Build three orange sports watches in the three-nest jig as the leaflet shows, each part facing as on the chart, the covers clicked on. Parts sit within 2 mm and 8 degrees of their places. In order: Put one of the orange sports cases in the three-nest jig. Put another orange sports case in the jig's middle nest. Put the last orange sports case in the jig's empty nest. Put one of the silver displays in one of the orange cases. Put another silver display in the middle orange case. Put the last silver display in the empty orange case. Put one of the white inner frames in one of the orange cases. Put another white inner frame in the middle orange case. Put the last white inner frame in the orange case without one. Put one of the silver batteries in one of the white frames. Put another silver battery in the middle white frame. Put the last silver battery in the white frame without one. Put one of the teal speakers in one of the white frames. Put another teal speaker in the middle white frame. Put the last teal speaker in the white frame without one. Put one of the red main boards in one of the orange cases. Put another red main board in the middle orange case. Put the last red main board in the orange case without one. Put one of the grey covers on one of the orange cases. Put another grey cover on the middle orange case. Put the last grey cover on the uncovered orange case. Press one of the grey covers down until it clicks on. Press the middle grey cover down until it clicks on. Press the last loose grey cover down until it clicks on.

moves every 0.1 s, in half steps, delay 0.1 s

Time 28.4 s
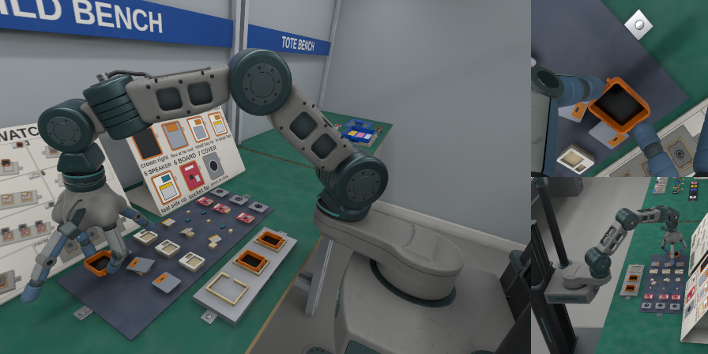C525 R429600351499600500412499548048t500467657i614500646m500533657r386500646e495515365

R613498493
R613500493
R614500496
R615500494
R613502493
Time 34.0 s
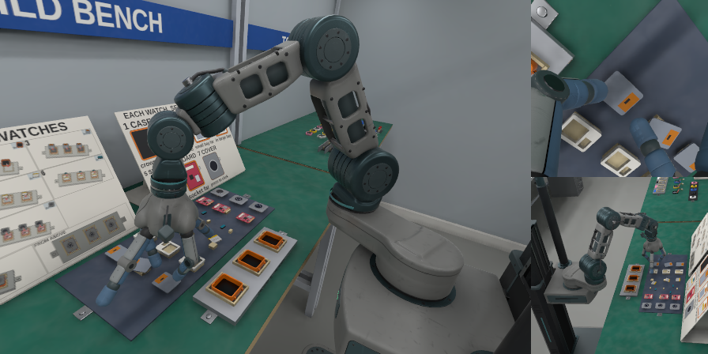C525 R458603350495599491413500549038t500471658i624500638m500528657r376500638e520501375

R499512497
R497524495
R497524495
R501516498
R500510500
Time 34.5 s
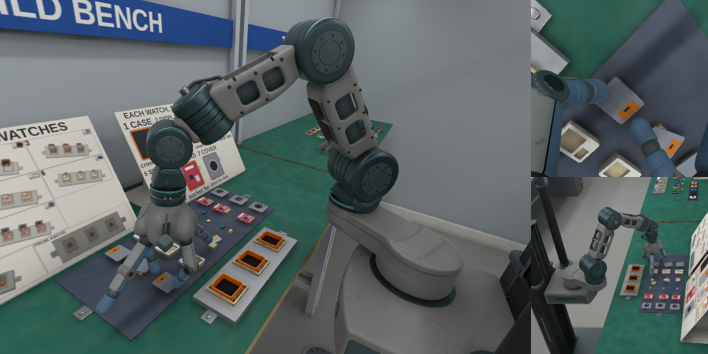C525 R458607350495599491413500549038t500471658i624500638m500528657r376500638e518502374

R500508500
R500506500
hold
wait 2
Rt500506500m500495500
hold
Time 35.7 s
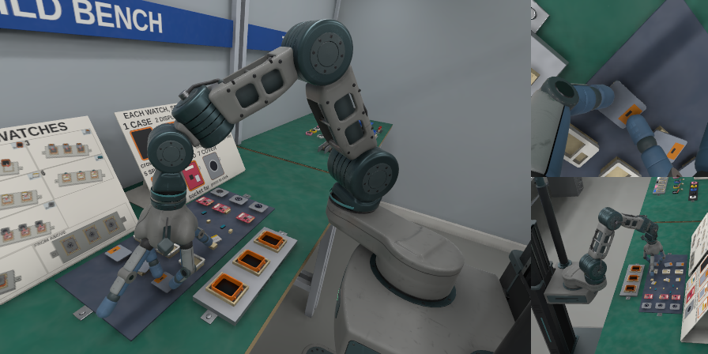C525 R458608350495599491413500549024t500480658i624500638m500523658r376500638e518502374

Ri496500504r504500504
R499498502i494500505r505500505
R500488500i496500504r505500504
R508474507i497500502r502500501
R522462515i497500502r501500501
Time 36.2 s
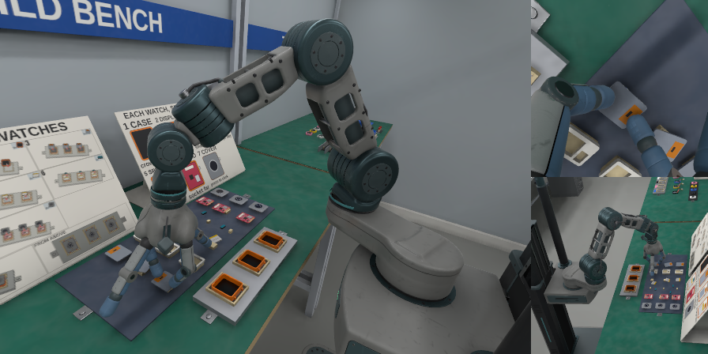C525 R458606350495599491413500549024t500480658i619500642m500524658r381500643e519501375

R545464531r502500502
R563478545
R575492555i499500501r501500500
R578498558r498500498
R578500558r499500499
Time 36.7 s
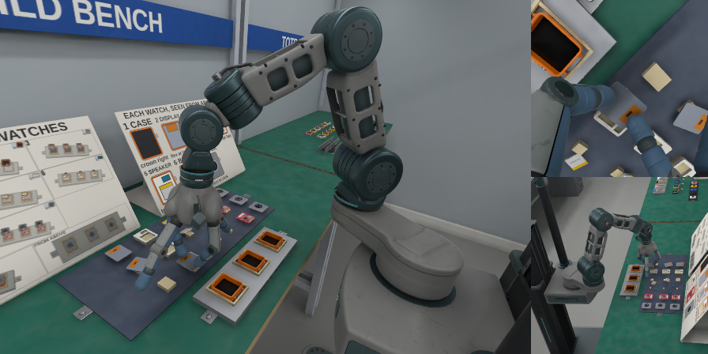C525 R470600359494599491413499549024t500480658i616500644m500524658r383500644e532496381

R579502556r502500501
R579502556
R579502556
R578502558
R578502558
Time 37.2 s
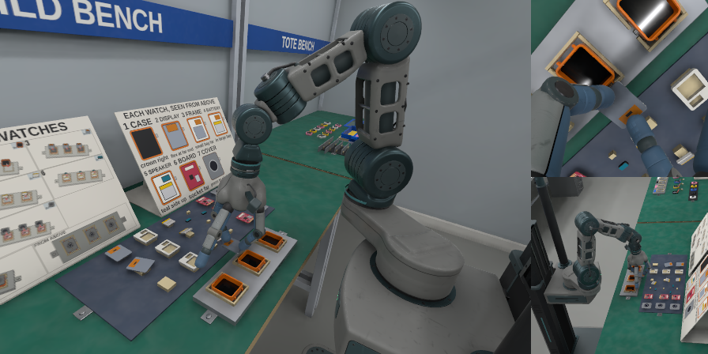C525 R493601375494599491413499549024t500480658i616500645m500524658r385500645e555491391

R572502552
R562502544
R546502533
R529500522
R513500511
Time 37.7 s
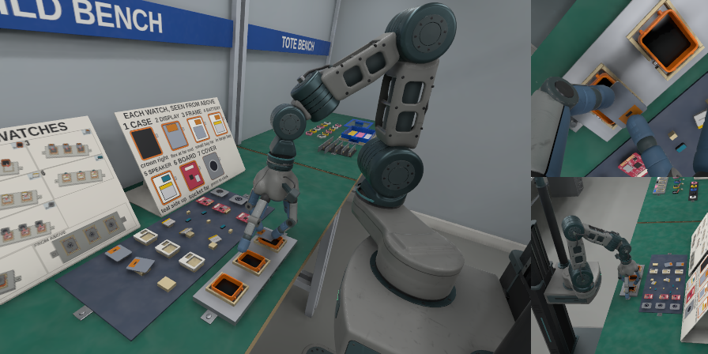C525 R509601386494599491413499549024t500480658i616500645m500524658r385500645e568491393

hold
hold
R500500500
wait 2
R501508498
R502516494500502500500
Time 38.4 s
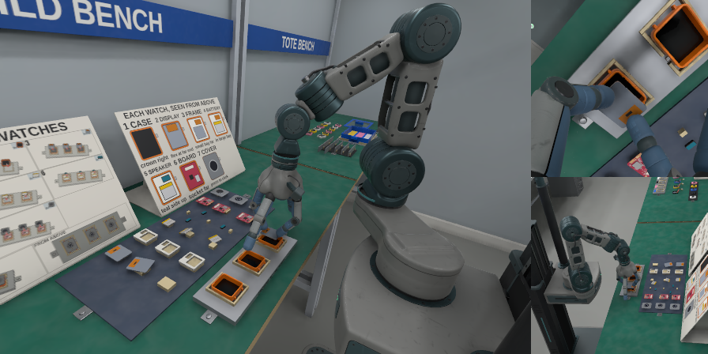C525 R510601388495599491413500549025t500480658i616500645m500524658r385500645e569490393

R501516496
R501510498
R500506500
hold
hold
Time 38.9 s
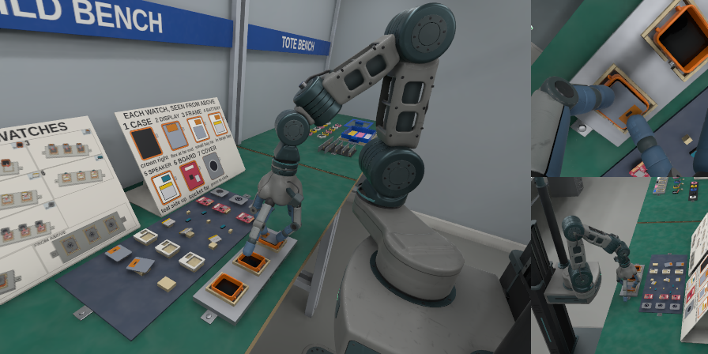C525 R511605387495599491413500550025t500480658i616500645m500524658r385500645e567491393

hold
Rt500502499i501500500m500496498r499500500
Rt500498500i504500497m500499499r496500498
Rt500493500i507500494m500503499r494500495
Rt500492500i507500494m500505500r493500494
Rm500505500
Ri502500498
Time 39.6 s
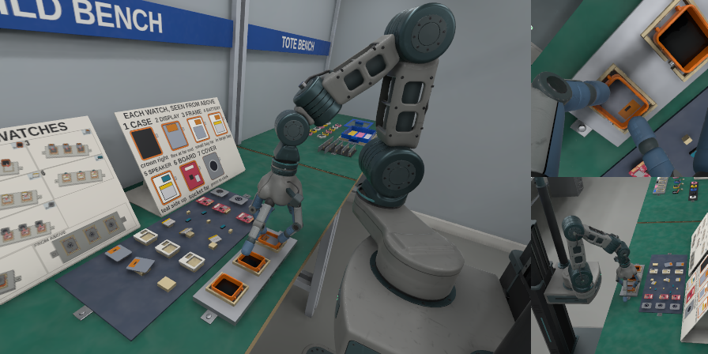C525 R511605387495599491413500550036t500472658i623500639m500527658r377500639e567491393

hold
hold
R498494499
R494482498
R476476490500498500500
R450480480500496500500
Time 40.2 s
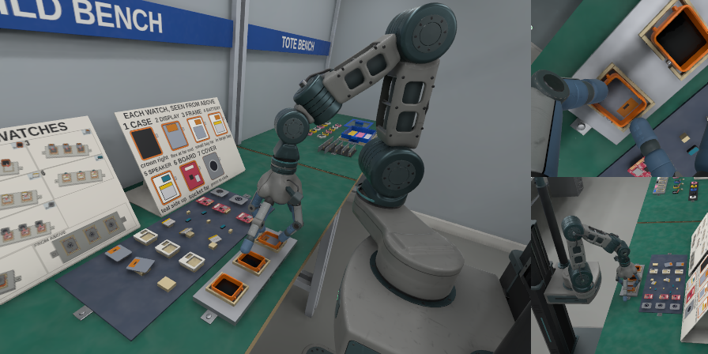C525 R510602387495599491413500550038t500471658i624500638m500528658r376500638e567491393

R423488472500492500500
R408496465500488500500e418514493
R403498463500486500500
R403500463500486500500
R399500462499486502500
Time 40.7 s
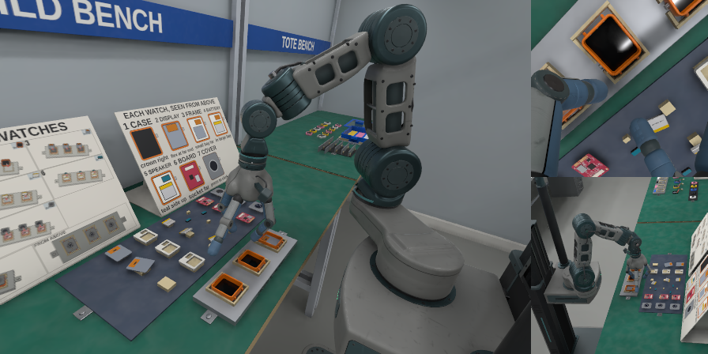C525 R488600379496599491409500541038t500471658i624500638m500528658r376500638e546494390

R399502462499486502500
R400500465499486502500
R399500462499488502500
R401502463501488503500
R403504463501486503500
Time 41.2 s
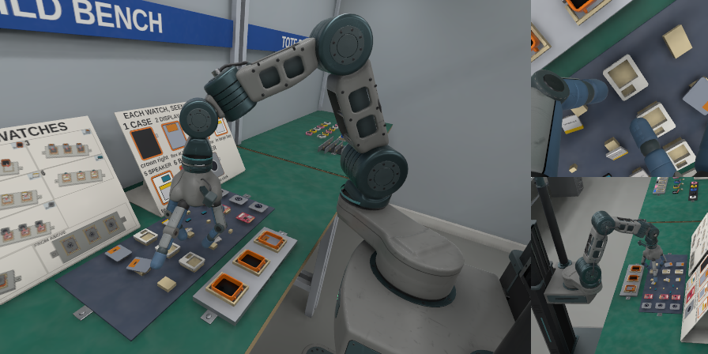C525 R461600369498599490404501529038t500471658i624500638m500528658r376500638e523501384

R410508466499486502500
R425512472499486502500
R445510481501488503500
R468508488501492503500
R485504493499494502500
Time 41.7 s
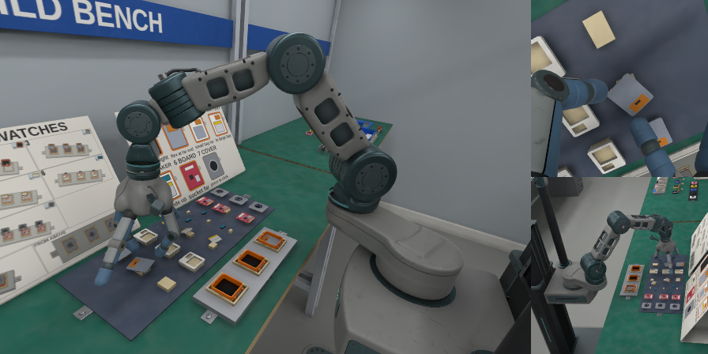C525 R442602362499599490402500518038t500471658i624500638m500528658r376500638e508508379

hold
R500500500500500500500
hold
hold
R501512498
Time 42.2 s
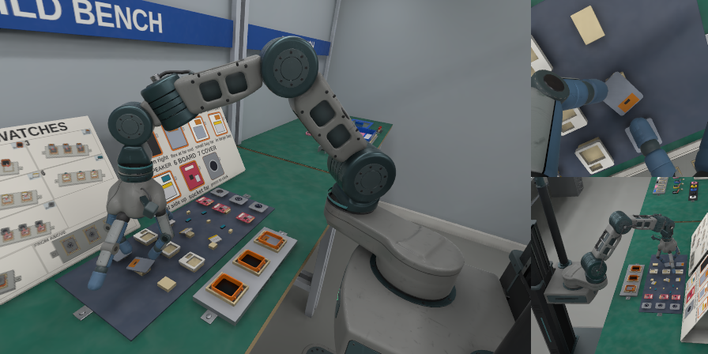C525 R441603361499599490401500516038t500471658i624500638m500528658r376500638e507509379

R499524496
R499524496
R499516497
R500510500
R500508500
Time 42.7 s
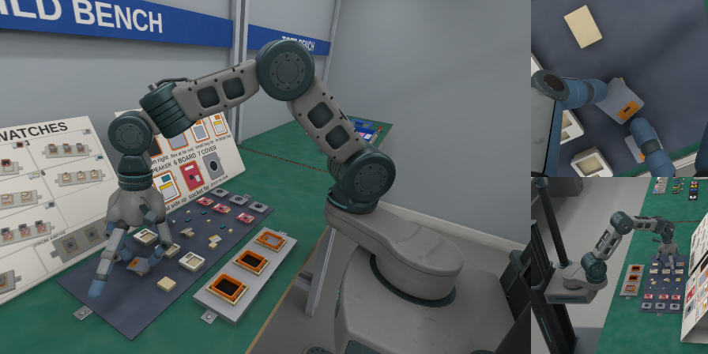C525 R440607360499599490401500516038t500471658i624500638m500528658r376500638e505511378

R500506500
hold
hold
hold
Rt500505500m500495500
hold
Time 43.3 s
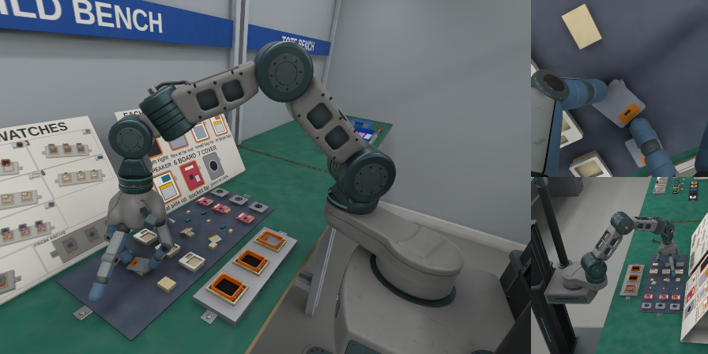C525 R440608360498599490401500516038t500472658i624500638m500528658r376500638e505511378

Rt500505500m500495500
Rt500505500m500495500
Rt500505500m500495500
Rt500505500m500495500
Rt500502499i499500501m500497499
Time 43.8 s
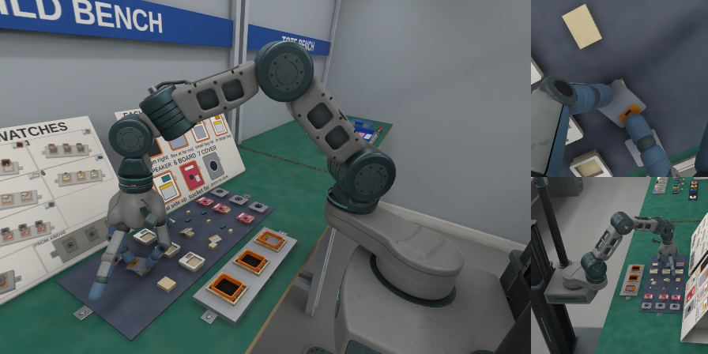C525 R440608360498599490401500516024t500479658i624500638m500522658r376500638e505511378

Rt500502498i496500503m500496498r502500502
R500498500i495500505r503500503
R502488501i495500504
R510474501500502500500i496500503r502500502
R528462505500506500500
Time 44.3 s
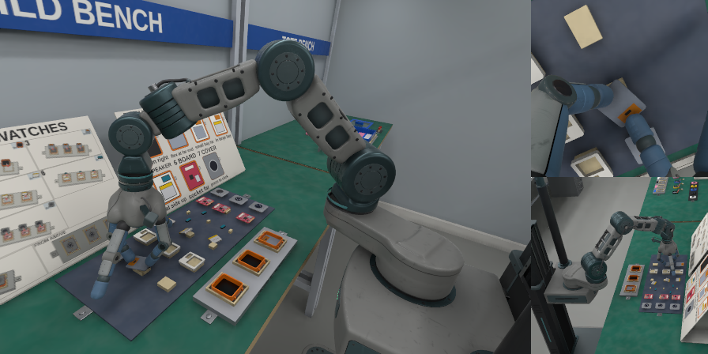C525 R441606360498599490401500516025t500479657i619500643m500522658r379500641e505510378

R555464507500510500500
R584478512500514500500
R602490515500514500500i499500501r501500501
R608498517500516500500
R608502515499516497500
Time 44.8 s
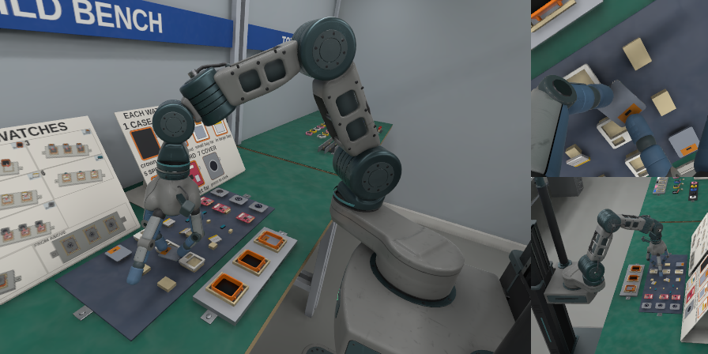C525 R460600363496599490404499527025t500478657i616500644m500522658r380500642e521501381

R608502515499514497500
R607502514501514498500
R607502514501516498500
R599502512499516497500
R582502511499516497500
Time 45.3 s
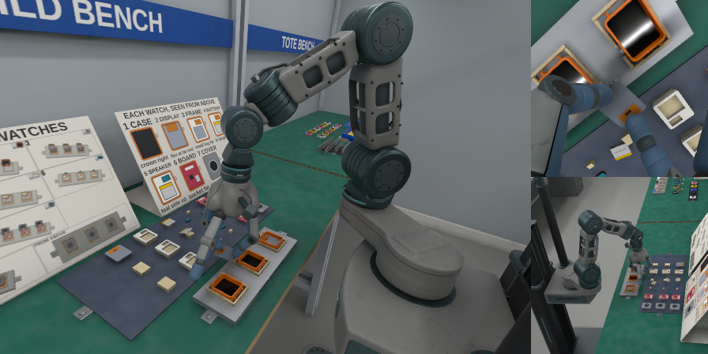C525 R488601367495599491409499541025t500478657i616500645m500522658r381500642e545493386

R558502508501512498500
R534500504501510498500
R516500503
R506500502
hold
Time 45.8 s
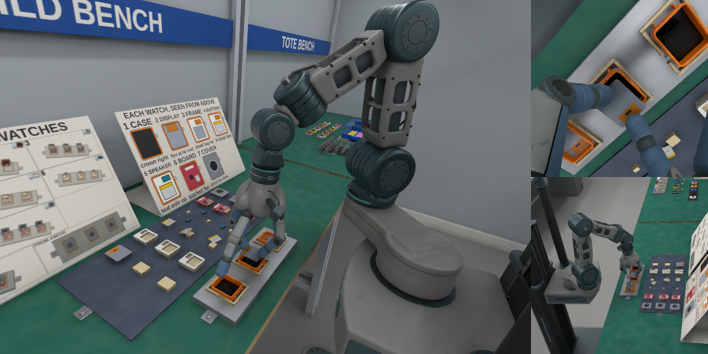C525 R500601368495599491413500549025t500478657i616500645m500522658r381500642e557491389

hold
R499508497500502500500
R497516495
R499518497
R498512499
hold
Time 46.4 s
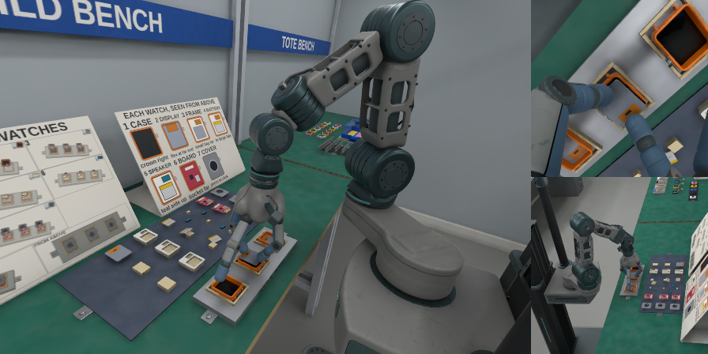C525 R499604368495599491413500549025t500478657i616500645m500522658r381500642e554491388

hold
hold
Rt500502499i501500500m500497498
Rt500498500i504500497m500501499r498500498
Rt500494500i507500494m500505499r496500496
Rt500493500i507500494m500506500
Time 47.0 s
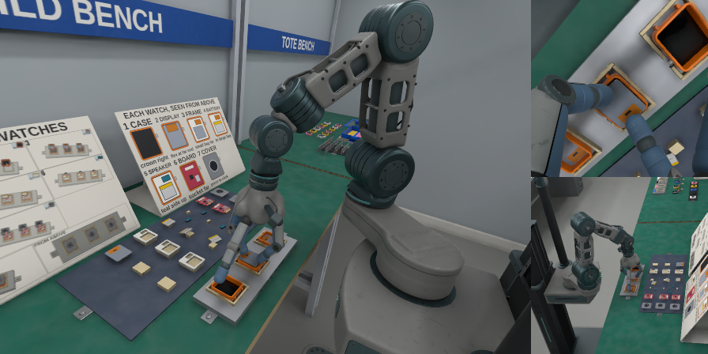C525 R499605368495599491413500549026t500477657i619500643m500522657r380500642e554491388

Rr497500497
Rt500498500i502500498
R498494499
R494484500
R475478500
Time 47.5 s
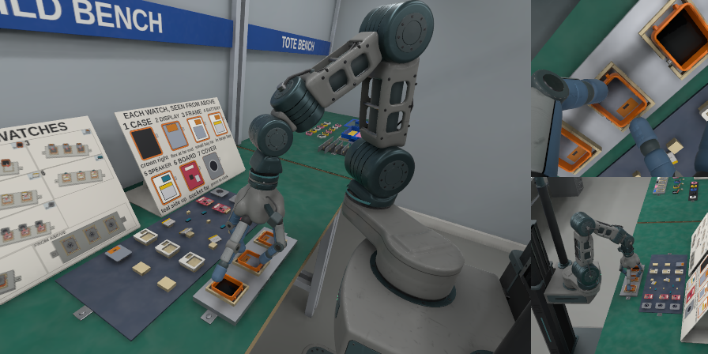C525 R499604368495599491413500549038t500471657i624500638m500528658r376500638e554491388

R445480502
R420488500e446514492
R404494499e430522491
R399498502
R395500501
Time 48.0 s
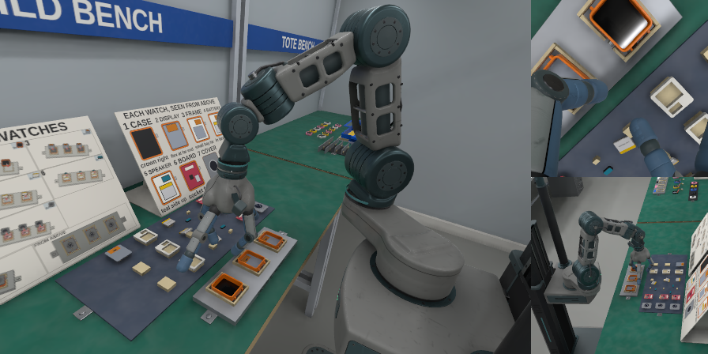C525 R478600368496600491413500549038t500471657i624500638m500528658r376500638e540495386

R396500499
R397500501
R397500501
R395500501
R396502499
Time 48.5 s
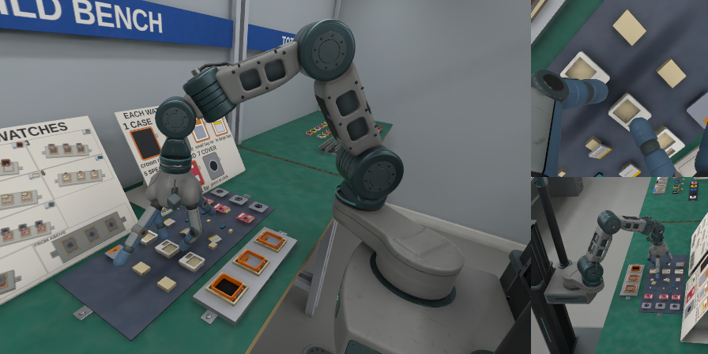C525 R453600368496600491413501549038t500471657i624500638m500528658r376500638e522501384

R396504499
R406508500
R420512500
R443510501499498502500
R466508500
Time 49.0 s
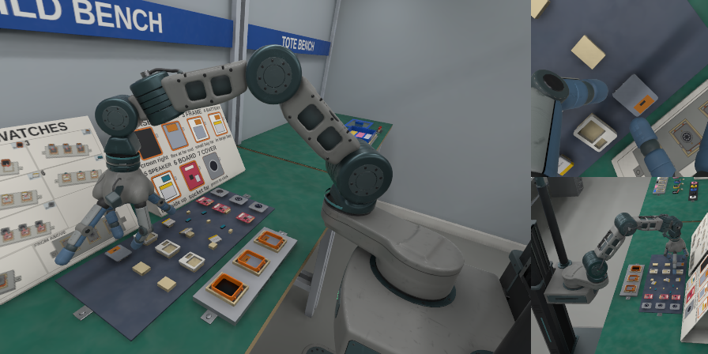C525 R429602368496600491413501549038t500471657i624500638m500528658r376500638e501513380

R485504502
hold
R498500499
hold
R500500500
R500502500
R498512499
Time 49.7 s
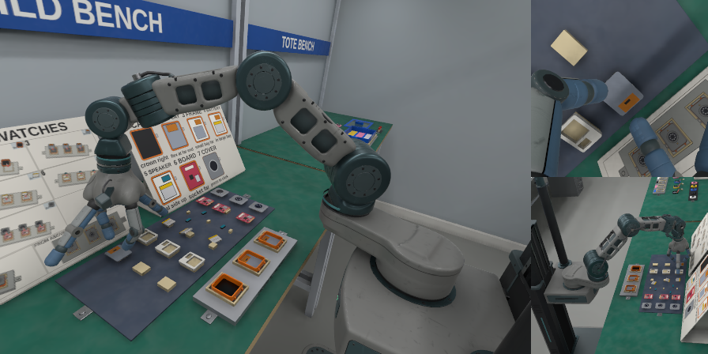C525 R426603368495599491413500548038t500471657i624500638m500528658r376500638e497516380

R497524497
R499524497
R501516498
R500510500
R500508500
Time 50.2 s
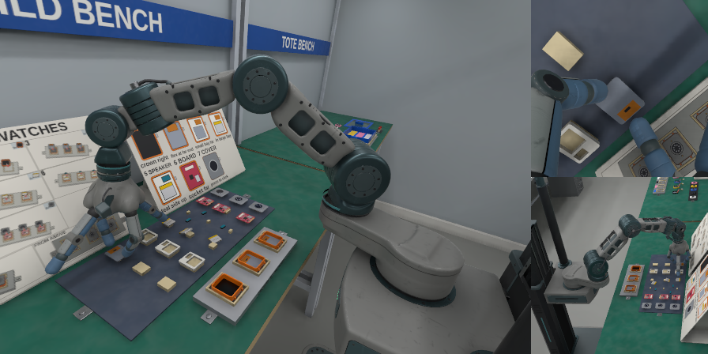C525 R425607368495599491413500549038t500471657i624500638m500528658r376500638e496517379

hold
hold
hold
Rt500505500m500495500
hold
Rt500505500m500495500
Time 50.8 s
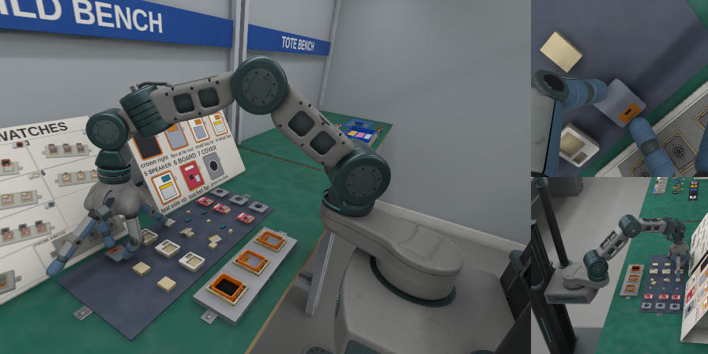C525 R425608368495599491413500549036t500473657i624500638m500527658r376500638e496518379

Rt500505500m500495500
Rt500505500m500495500
Rt500505500m500495500
Rt500502499i499500501m500496498r501500501
Ri496500503r503500503
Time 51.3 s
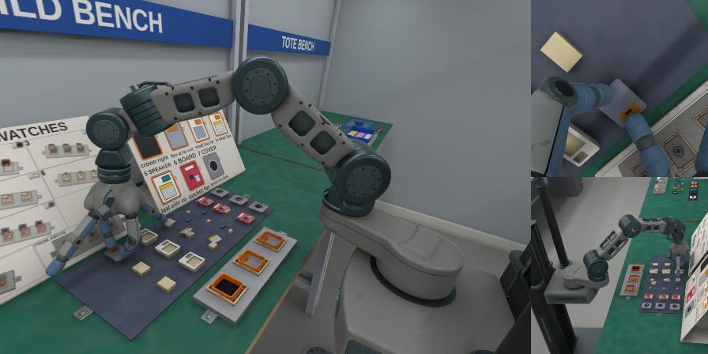C525 R425608368495599491413500548024t500479659i624500638m500522659r376500638e496518379

R500498500i495500505
R500488500i495500504r503500503
R509474497i496500503
R528462492
R553464485
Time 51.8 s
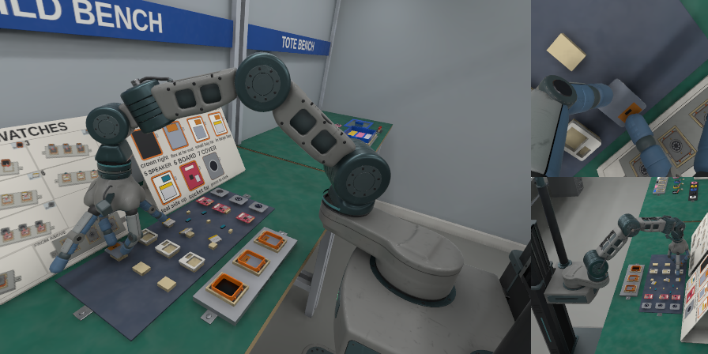C525 R427604367495599491413500549025t500478658i617500644m500522658r380500642e497516379

R574478477e564458503
R590492474i499500501e572460504
R595498471e573462502
R595500471
R595502471
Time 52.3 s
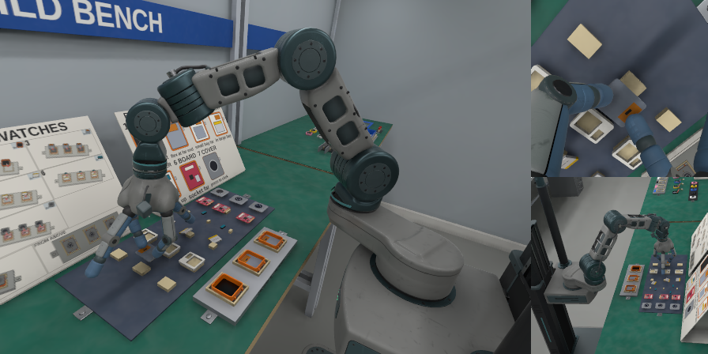C525 R450600360494599491413499549025t500478658i616500645m500522658r380500642e517503380

R594502473
R595502471
R595502471
R595502471
R587502475
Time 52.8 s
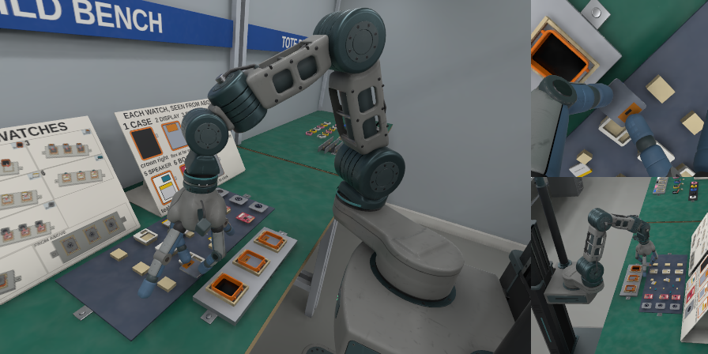C525 R473601353494599491413499549025t500478658i616500645m500522658r380500642e531497380

R576500478
R555500484
R533500489
R516502495
hold
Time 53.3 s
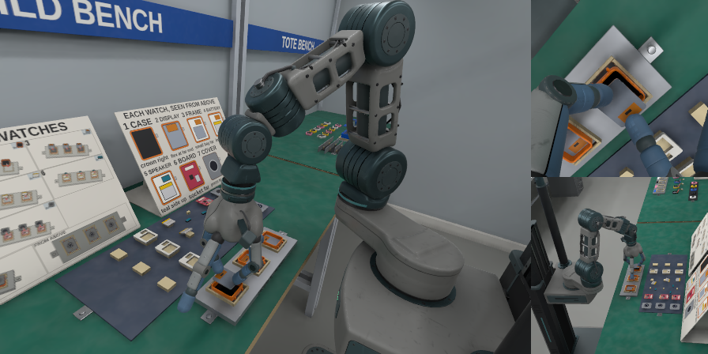C525 R488601349495599491413500549025t500478658i616500645m500522658r380500642e543493381

hold
hold
R496508499
R497514497
R497516497
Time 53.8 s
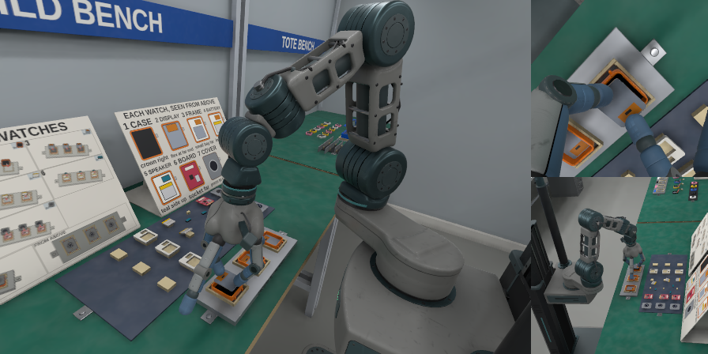C525 R488603349495599491413500549025t500478658i616500645m500522658r380500642e542493381

R500512500
hold
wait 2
Rt500501499i501500500m500498499
Rt500495499i504500497m500504499r499500499
Rt500489500i507500494m500511500r497500497
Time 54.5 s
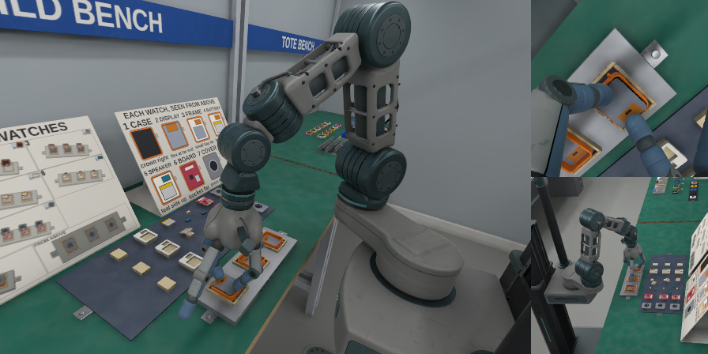C525 R488605348495599491413500548025t500478658i616500645m500522658r380500642e541494380

Rt500488500i507500494m500513500r496500496
Rt500492500
Ri502500498m500505500
hold
hold
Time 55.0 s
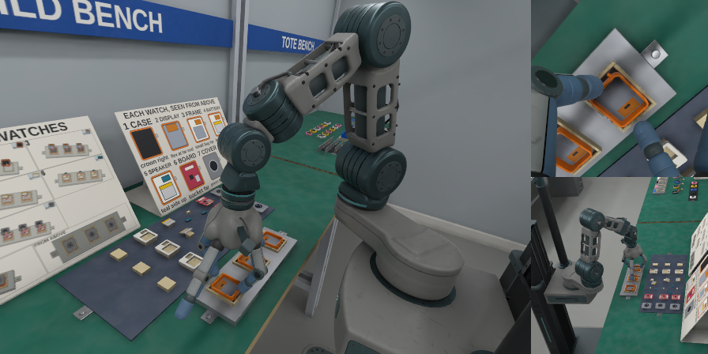C525 R488605348495599491413500548051t500465657i624500638m500535657r376500638e541494380

R497494501
R495482503
R481476515502500501500
R458480533504500499500
R439490548505500497500
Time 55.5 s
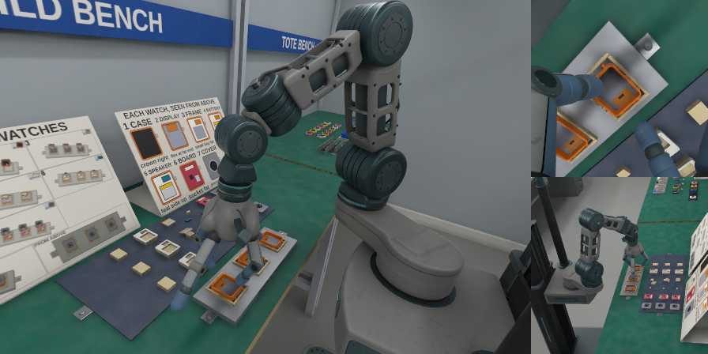C525 R485601351495600492413500548051t500465657i624500638m500535657r376500638e542493381

R430502556506502495500
R433512554508502496500
R442518545509500497500
R456518532509500497500
R475514519507500498500
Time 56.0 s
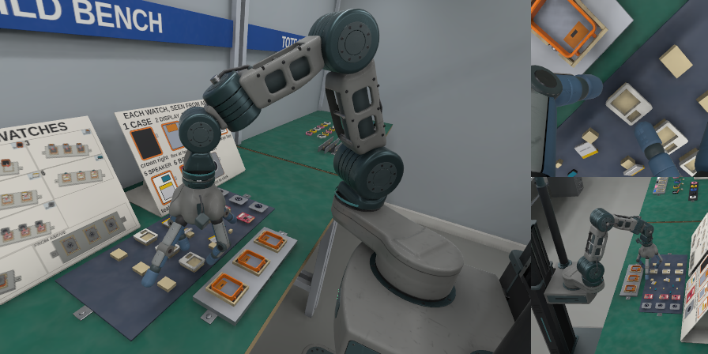C525 R468603364500600498413500549051t500465657i624500638m500535657r376500638e527498380

R489508509
R495502503502500501500
hold
R500500500
hold
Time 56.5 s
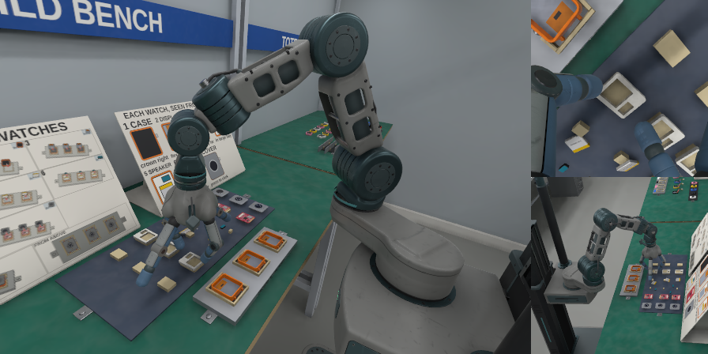C525 R466604366500600500413500549051t500465657i624500638m500535657r376500638e525499380

hold
R499508497
R497518495e494514500
R499522496e492514500
R500520500
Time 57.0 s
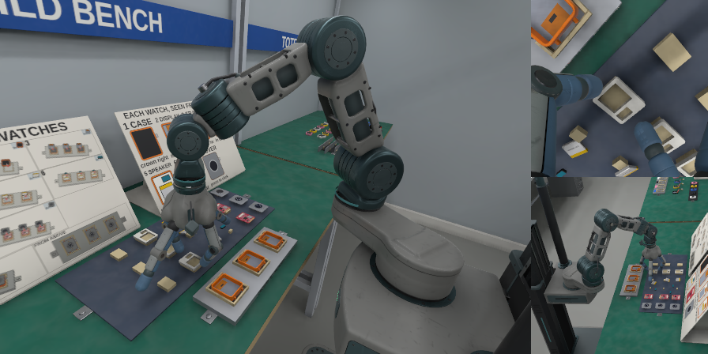C525 R466607365500600500413500549051t500465657i624500638m500535657r376500638e524500379

R500516500
R500512500
hold
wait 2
Rt500505500m500495500
hold
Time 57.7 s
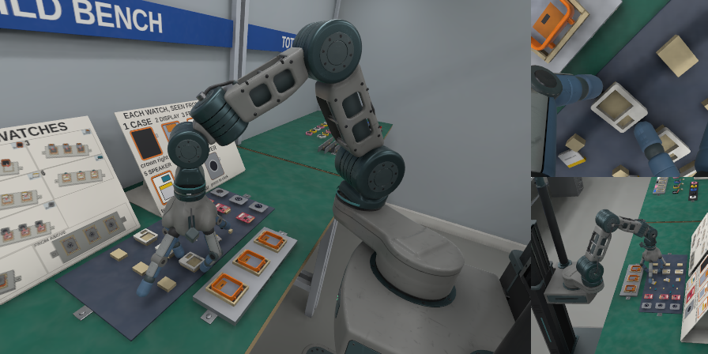C525 R466610365500600500413500549051t500465657i624500638m500535657r376500638e523502379

Rt500505500m500495500
Rt500505500m500495500
Rt500502499i499500501m500497499r501500500
Rt500501499i496500503r502500502
R500496500i495500505r504500504
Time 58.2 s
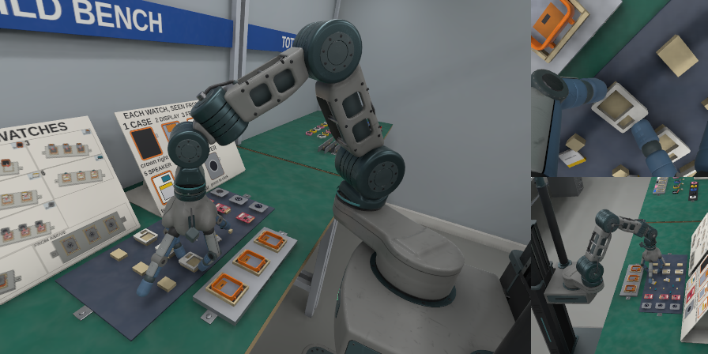C525 R466610365500600500413500549042t500470657i623500639m500531658r377500639e523502379

R500488500i495500504r505500505
R508472502i496500503r503500503
R518458510
R538456520
R559468531
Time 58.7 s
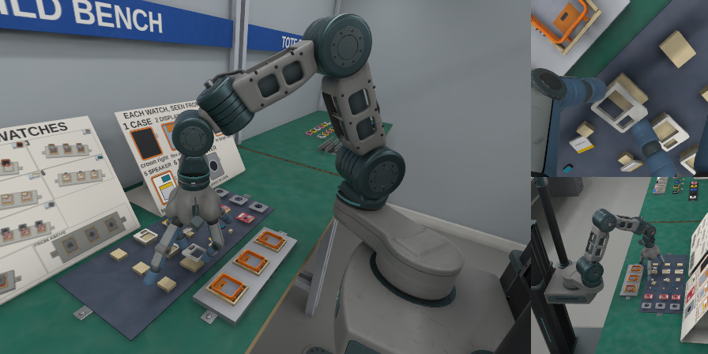C525 R469603366500600500413500549042t500470657i617500644m500531657r381500643e527499380

R574484538i499500501
R580494540
R578498539
R578500539
R577502541
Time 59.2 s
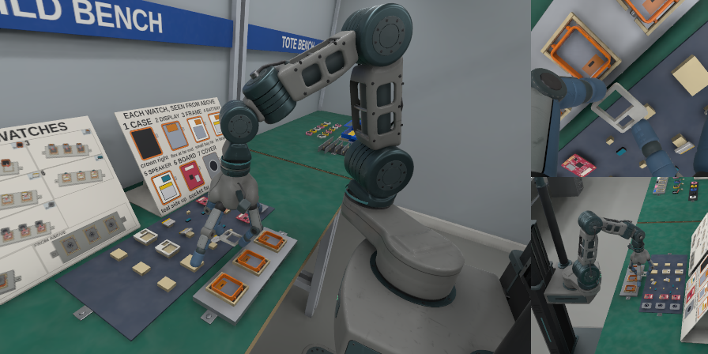C525 R488600376499600500413499549042t500470657i616500645m500531657r381500643e545493387

R577504541
R574506538501502498500
R565510533
R549512526
R531508516
